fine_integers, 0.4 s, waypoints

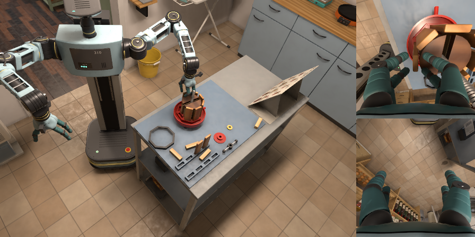R 554 -133 341, 0 0 -100, 0 100 0, 112, tips 19 -66 131, 19 66 131, -19 66 131, -19 -66 131. L 188 512 185, 0 -1 -100, 92 39 0, 26, tips 19 21 131, 19 -21 131, -19 -21 131, -19 21 131. Base. Camera 1187 241 1285, -58 14 -80, 12 99 9
55367,-13285,34137,-22,-31412,18,11170,1858,-6585,13116,1857,6569,13122,-1857,6569,13122,-1857,-6569,13122,18817,51180,18515,17372,26155,-78,2618,1855,2110,13082,1857,-2128,13099,-1857,-2103,13082,-1857,2083,13074,0,0,0

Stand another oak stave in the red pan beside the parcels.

55374,-13286,34138,-22,-31415,6,11170,1858,-6583,13117,1857,6567,13123,-1857,6567,13123,-1857,-6567,13123,18370,49214,24335,17136,26307,-64,2654,1855,2106,13086,1857,-2091,13101,-1857,-2178,13074,-1857,2067,13066,10,27,3
